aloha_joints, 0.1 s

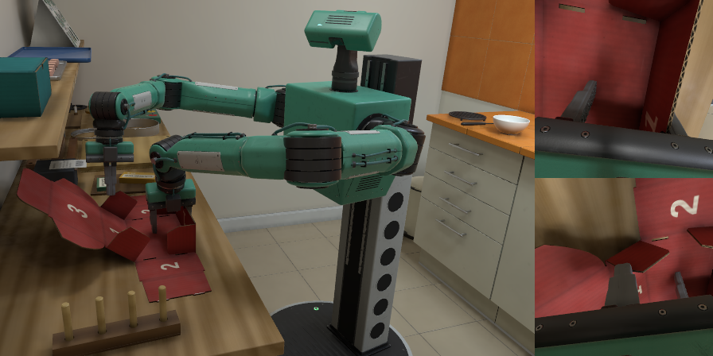R joints 97 28 -90 81 -83 83 -27, 688 -99 89, 9 17 -98, -98 18 -6, 0. L joints 101 24 -105 96 107 -67 -33, 574 15 17, -5 -24 -97, -99 17 1, 69. Torso joints 524. Base. Camera 916 1039 538, -48 -80 -34, -86 50 4
[1.762, 0.423, -1.833, 1.673, 1.872, -1.172, -0.571, 0.63, 1.690, 0.483, -1.573, 1.408, -1.445, 1.452, -0.472, 0.00, 0.524, 0.000, 0.000, 0.000]

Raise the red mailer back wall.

[1.740, 0.412, -1.838, 1.645, 1.891, -1.184, -0.593, 0.64, 1.676, 0.499, -1.560, 1.446, -1.404, 1.465, -0.455, 0.00, 0.522, 0.000, 0.000, 0.000]
